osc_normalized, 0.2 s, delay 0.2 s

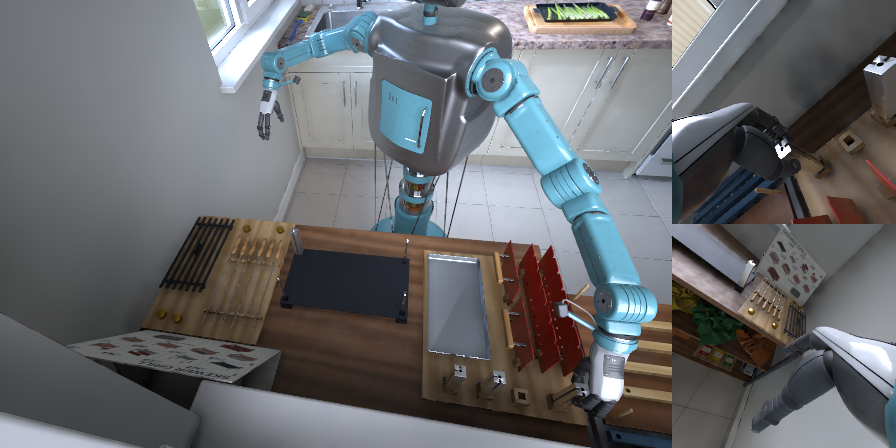R 386 -403 217, 0 0 -100, 90 43 0, 96, tips 15 -12 123, 21 106 124, 4 106 125. L 410 763 131, 0 0 -100, -77 -64 0, 25, tips 15 -28 125, 24 -67 126, 7 -67 126. Base. Camera 869 610 921, -37 -53 -76, -76 65 -8

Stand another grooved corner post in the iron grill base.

[0.000, 0.000, 0.000, 0.000, 0.000, 0.000, -1.00, 0.000, 0.000, 0.000, 0.000, 0.000, 0.000, 0.000, 0.000, 0.000, 0.000, 0.000, 0.000, 0.000, 0.000, 0.000, 0.87, 0.005, -0.030, -0.016, -0.005, 0.003, -0.010, -0.006, -0.001, -0.010, 0.000, 0.000, 0.000]
